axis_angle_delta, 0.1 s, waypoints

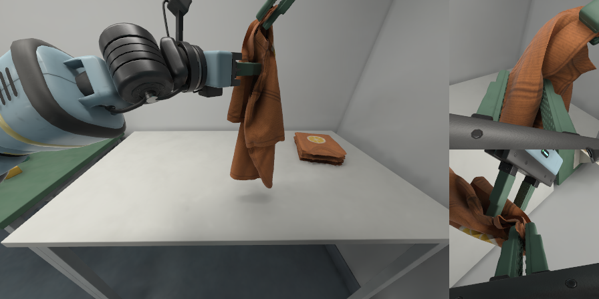R 562 -69 1270, 42 59 -69, 0 76 65, 5. L 598 -47 1192, 64 -76 -3, -76 -64 0, 35. Base. Head 0 31. Camera 240 0 1212, 85 0 -52, 0 -100 0

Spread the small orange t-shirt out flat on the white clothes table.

right position: 0.0 0.0 0.0; rotation: -0.76 -0.06 -0.65 0.8; gripper: 0.7
left position: -0.1 0.1 0.0; rotation: 0.38 0.03 -0.93 0.5
base: 0.0 0.0 0.0
